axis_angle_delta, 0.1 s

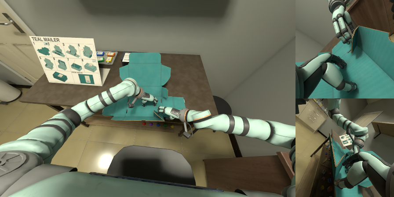R 356 -50 43, 16 34 -93, 42 82 38, 44, tips 13 11 104, 17 67 105, 4 68 105. L 431 35 15, 0 -2 -100, -22 98 -2, 55, tips 13 -6 105, 18 -73 106, 4 -73 105. Base. Head 6 50. Camera 127 7 559, 54 7 -84, 10 -99 -1

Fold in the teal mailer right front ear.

right position: 0.5 -3.4 0.6; rotation: -0.77 0.12 0.63 0.1; gripper: 4.4; thumb: 0.0 0.0 0.0; index: 0.0 0.1 0.0; middle: 0.0 -0.1 0.0
left position: 0.1 0.1 -0.9; rotation: -0.92 -0.30 -0.26 1.2; gripper: 5.4; thumb: -0.8 0.0 -0.1; index: 0.0 0.0 0.0; middle: 0.0 0.0 0.1
base: 0.0 0.0 0.0
